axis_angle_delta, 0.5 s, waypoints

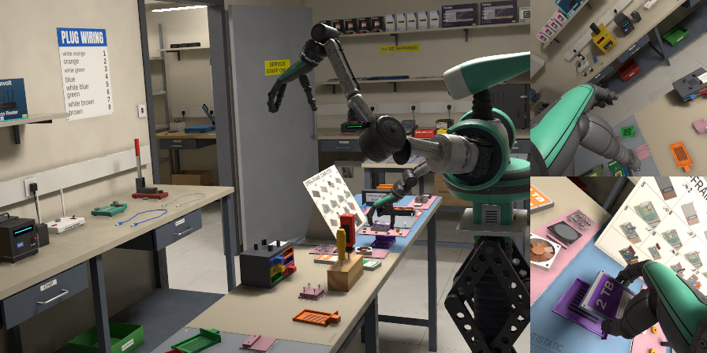R 427 -468 77, 4 2 -100, 100 0 4, 64, tips 16 7 125, 24 86 126, 6 86 125, -10 43 56, -22 42 51. L 482 330 624, 0 0 -100, -100 1 0, 96, tips 15 12 123, 21 -106 124, 4 -106 125, -13 -107 122, -28 -104 102. Base. Camera -167 2068 763, 39 -90 -18, -92 -39 -6

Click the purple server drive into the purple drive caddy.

right position: -0.5 2.6 -4.6; rotation: 0.72 -0.69 -0.12 3.6; gripper: 4.9; thumb: 0.3 4.0 -0.9; index: -0.2 -2.2 -0.2; middle: -0.1 -2.1 -0.4; ring: 0.0 0.0 0.0; little: 0.1 -0.1 0.0
left position: -0.1 0.1 -0.1; rotation: 0.44 0.00 0.90 0.6
base: 0.0 0.0 0.0
